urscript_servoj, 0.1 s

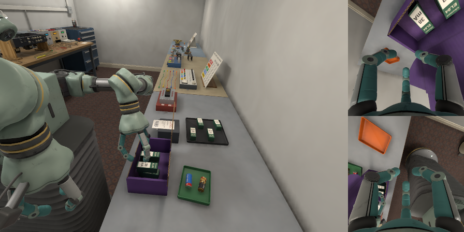R joints 121 59 -86 122 -109 135 33, 349 -280 243, 0 1 -100, -97 25 0, 32, tips 0 -24 146, 21 12 146, -21 12 146. L joints 90 12 -67 108 -139 117 126, 464 -67 167, 24 -30 -92, 34 92 -21, 48, tips 0 31 147, 27 -16 147, -28 -16 146. Torso joints 249. Base. Camera 564 -460 576, 0 85 -53, 100 5 7
servoj([2.1141, 1.0225, -1.5001, 2.1236, -1.9077, 2.3504, 0.5694]) # right
rq_move(198) # right
set_thumb([0.000, -0.024, 0.146]) # right
set_index([0.021, 0.012, 0.146]) # right
set_middle([-0.021, 0.012, 0.146]) # right
servoj([1.5625, 0.2107, -1.1781, 1.8787, -2.4184, 2.0334, 2.1952]) # left
rq_move(169) # left
set_thumb([0.000, 0.031, 0.147]) # left
set_index([0.027, -0.016, 0.147]) # left
set_middle([-0.028, -0.016, 0.146]) # left
set_torso([0.249])
set_base([0.000, 0.000, 0.0000])

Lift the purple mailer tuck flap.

servoj([2.0959, 0.8600, -1.4877, 2.0133, -1.9037, 2.3301, 0.5895]) # right
rq_move(212) # right
set_thumb([0.000, -0.020, 0.145]) # right
set_index([0.014, 0.008, 0.144]) # right
set_middle([-0.015, 0.009, 0.144]) # right
servoj([1.5281, 0.3614, -1.1224, 1.9633, -2.3470, 1.9531, 2.0199]) # left
rq_move(190) # left
set_thumb([0.000, 0.029, 0.146]) # left
set_index([0.023, -0.014, 0.146]) # left
set_middle([-0.025, -0.014, 0.145]) # left
set_base([0.000, 0.000, -0.0001])
